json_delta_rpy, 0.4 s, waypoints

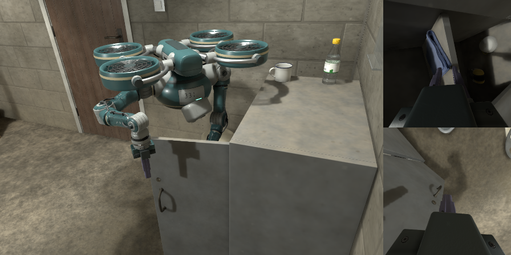R 374 -290 767, 0 0 -100, 0 -100 0, 0. L 374 127 515, 74 44 -51, -44 -26 -86, 26. Camera 1237 -397 1435, -82 29 -49, 36 93 -7

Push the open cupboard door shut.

{"right": {"position": {"x": 0.0, "y": 0.1, "z": 0.0}}, "left": {"position": {"x": -5.0, "y": -2.5, "z": 2.5}, "rotation": {"roll": 0.0, "pitch": 0.1, "yaw": 0.0}}}
